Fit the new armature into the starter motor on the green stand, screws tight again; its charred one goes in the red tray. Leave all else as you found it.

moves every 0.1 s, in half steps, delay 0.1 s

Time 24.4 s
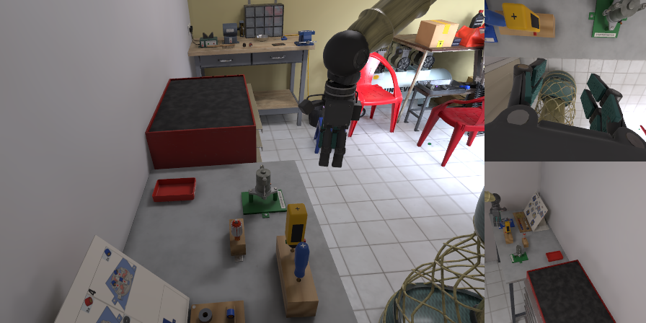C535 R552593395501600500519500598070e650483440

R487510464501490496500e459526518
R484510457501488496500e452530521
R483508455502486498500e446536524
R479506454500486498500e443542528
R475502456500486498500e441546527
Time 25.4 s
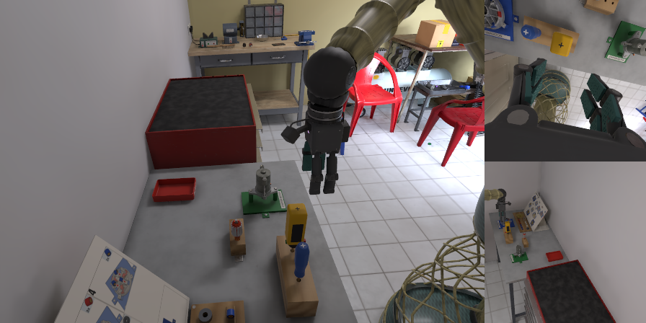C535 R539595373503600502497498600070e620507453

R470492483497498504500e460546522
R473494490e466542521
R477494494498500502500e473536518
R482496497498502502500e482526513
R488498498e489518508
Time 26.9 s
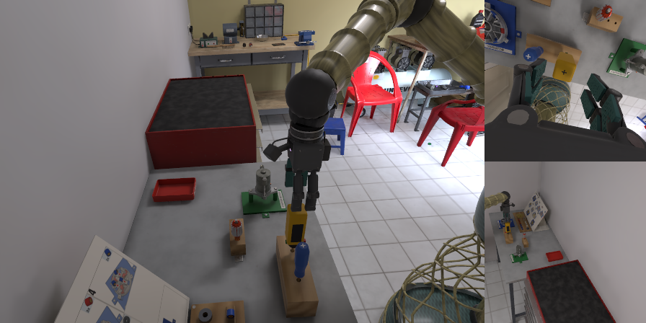C535 R531610369500600501496499600070e606524458

R498622498e470546495
R500592500e478536497
R502560500e486524498
R500528500
hold
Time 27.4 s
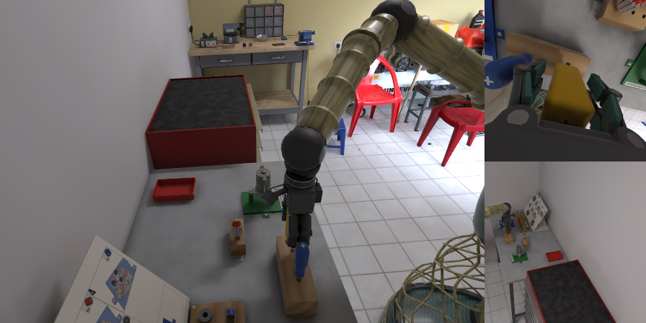C535 R530632369500600500496500600070e600533457

hold
hold
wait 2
R500500498500500500460
R500500500500500500460
R500500500500500500460
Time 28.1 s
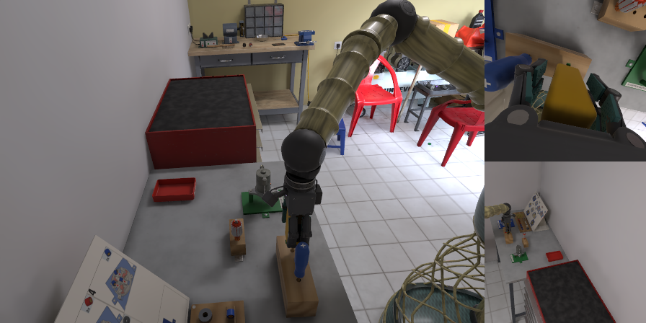C535 R530633369500600500496500600049e600533457

R502500500500500500460
R502500498500500500490
R500500498500500500490
R500488500500500500490
R500468500
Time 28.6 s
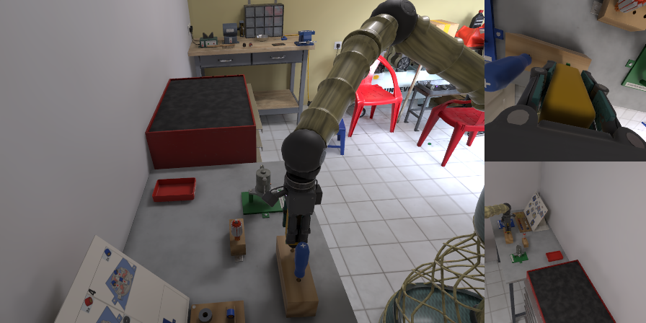C535 R530633369499600500496499600042e600533456

R502434500e515476506
R502398500e521466507
R495398509500496500500e522468512
R486424522500492500500e516480517
R470462548500486500500e503502531
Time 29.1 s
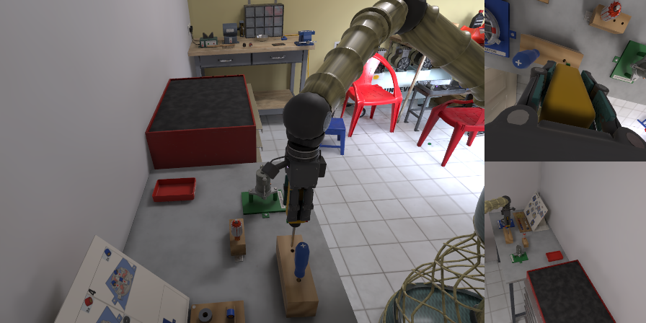C535 R529611371499600500493500600042e605526459

R451490577500478500500e495520548
R440506600500472498500e489536557
R434510609500470500500e489540557
R432510609500468500500e491540555
R435510607500468500500e491540547
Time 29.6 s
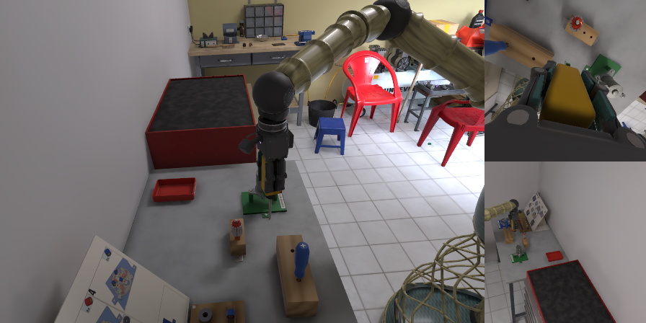C535 R515611394500600500470500595042e604532471

R435510605500468500500e492540541
R438510602500470502500e492540537
R451522581502476502500e490538527
R468542552502484500500
R482554526502492500500
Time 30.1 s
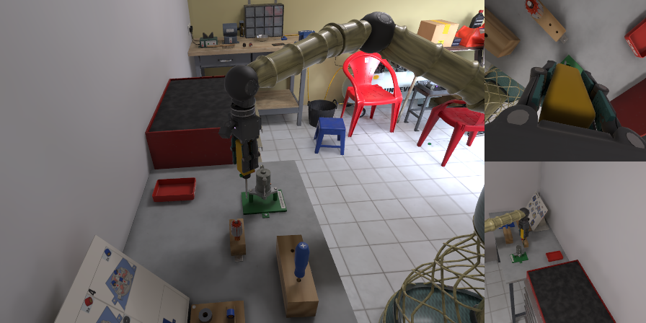C535 R499616420500600500446501584042e601544482

R495552507
R502534498
R502512498
hold
hold
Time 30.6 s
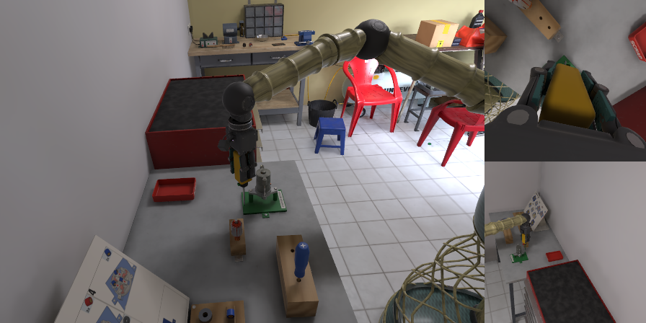C535 R498626422500600500444500583042e599549483

hold
hold
hold
R503496496
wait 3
R509502509
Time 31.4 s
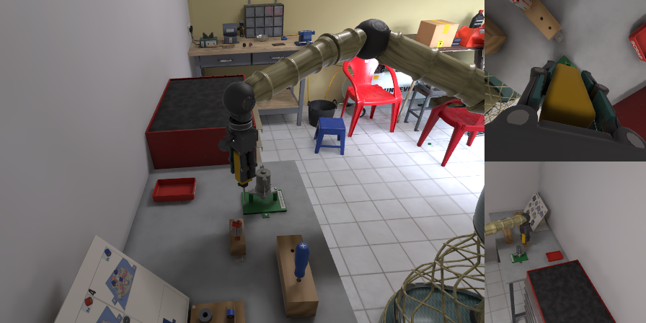C535 R498626422500600500444500583042e599549483

R517504519
R523502522e515498533
R524500518
R520500513500498500500
R515496508
